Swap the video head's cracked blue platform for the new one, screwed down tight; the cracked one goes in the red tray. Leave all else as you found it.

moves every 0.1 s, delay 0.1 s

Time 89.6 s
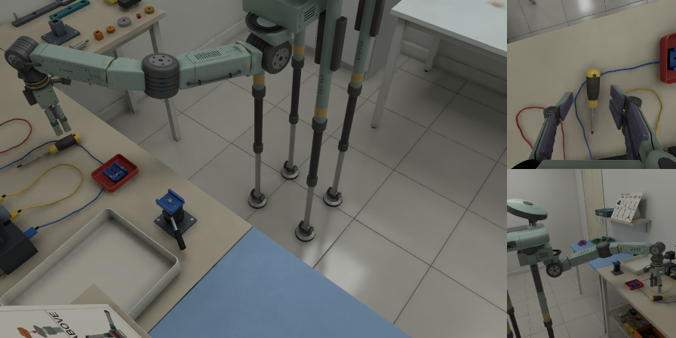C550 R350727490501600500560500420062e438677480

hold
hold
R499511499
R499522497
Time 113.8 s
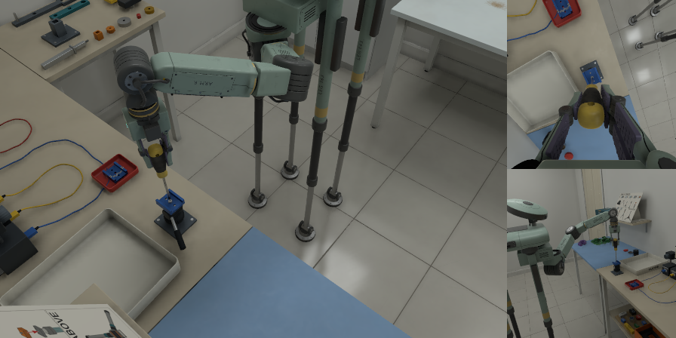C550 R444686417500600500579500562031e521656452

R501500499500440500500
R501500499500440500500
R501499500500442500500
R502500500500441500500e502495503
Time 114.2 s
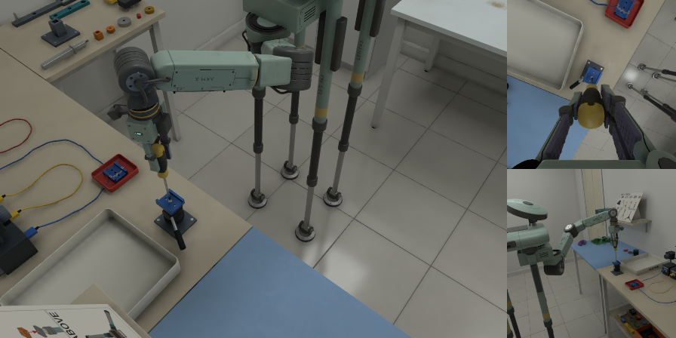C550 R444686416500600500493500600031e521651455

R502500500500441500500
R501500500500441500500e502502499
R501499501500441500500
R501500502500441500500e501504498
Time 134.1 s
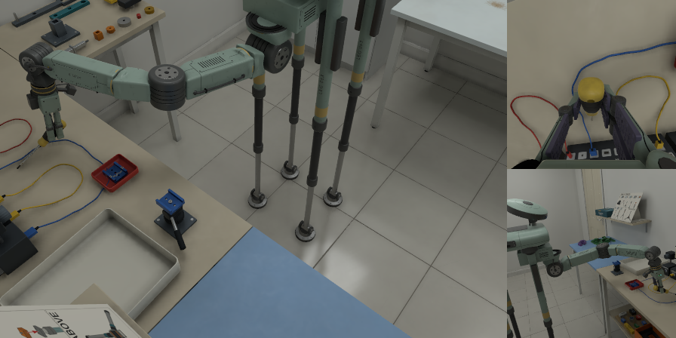C550 R347738488492600495560500420031e440684476

R505529503506499491500
R503521501502499497523
R501511501
hold
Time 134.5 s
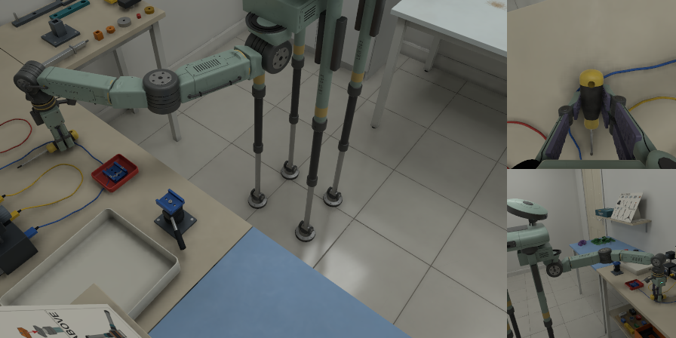C550 R348747489500600500560500420033e438690478

hold
hold
hold
hold
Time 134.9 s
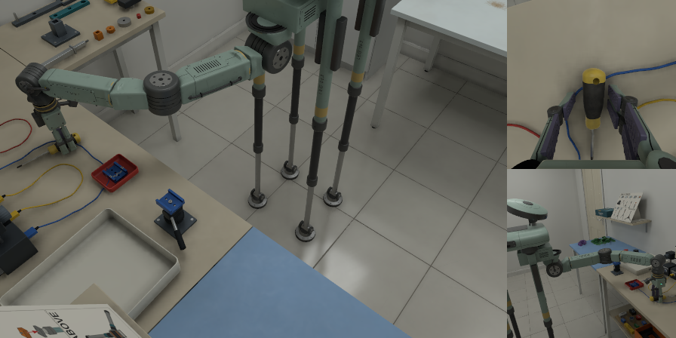C550 R348747489500600500560500420055e438690478

hold
R500486500
R501471500
R507461502499500504500
R514461503498500509526
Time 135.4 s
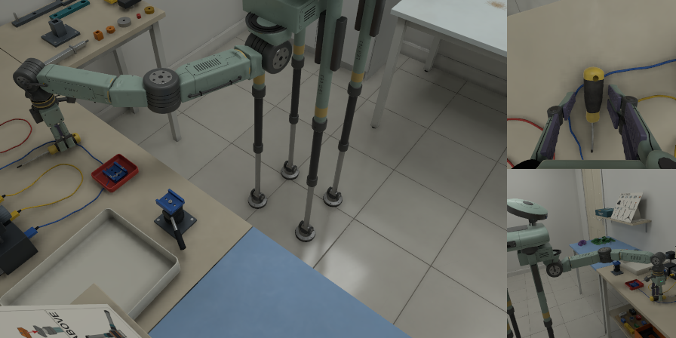C550 R349739489499600500560500420055e440684476

R520466504496500515500
R524470506494500520500
R529473507494500523500e554491459
R532472508494500525500
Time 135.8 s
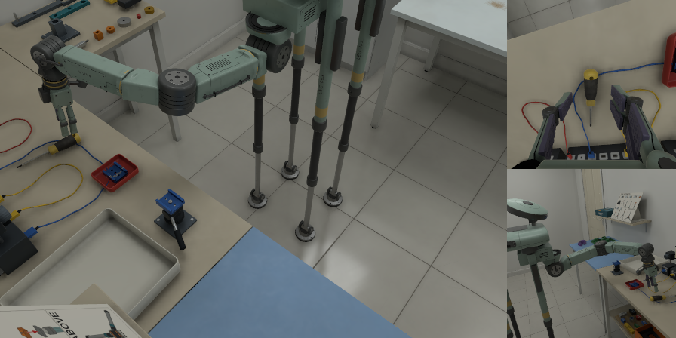C550 R359724492471595491559510420076e459678460

R528476507495500522500
R521481507496501516500
R512489504498501509500
hold
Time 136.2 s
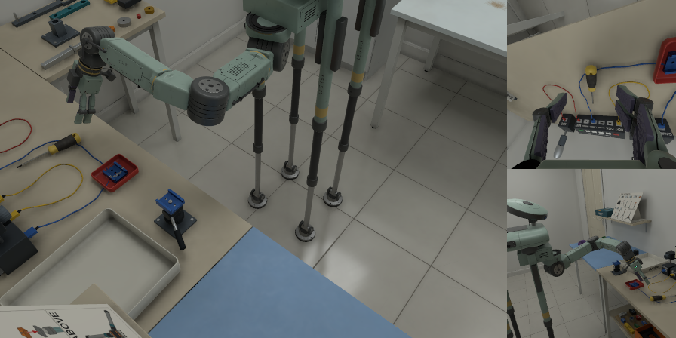C550 R368716494449585486555519418081e474675452

hold
R500500500500500500500
hold
R500500500
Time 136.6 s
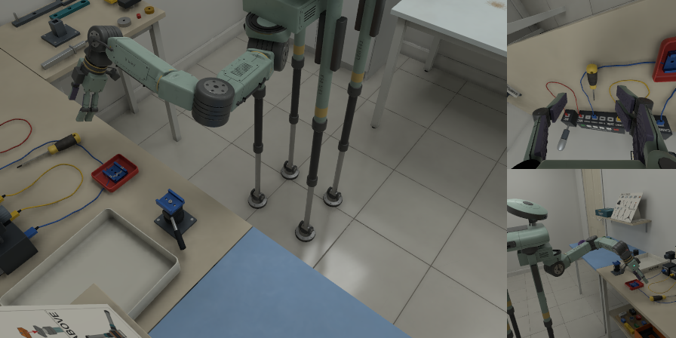C550 R369715494447584486554520418081e475675452

hold
hold
hold
hold
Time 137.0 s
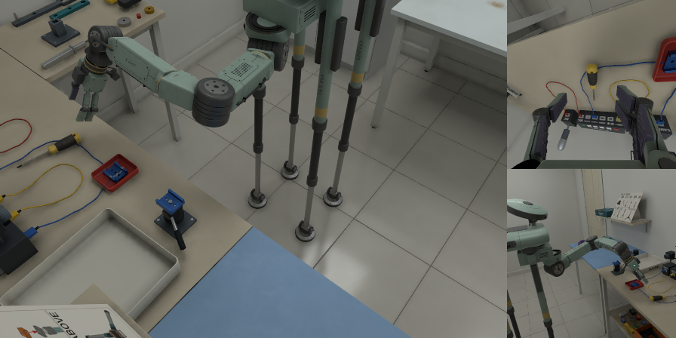C550 R369715494447584485554520418081e475675452

hold
hold
hold
hold
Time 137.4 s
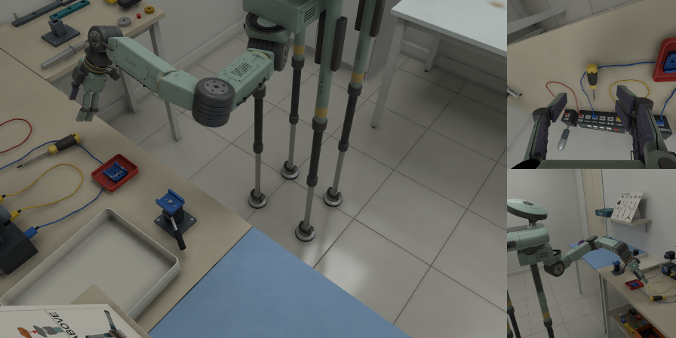C550 R369715494447584485554520418081e475675452

done
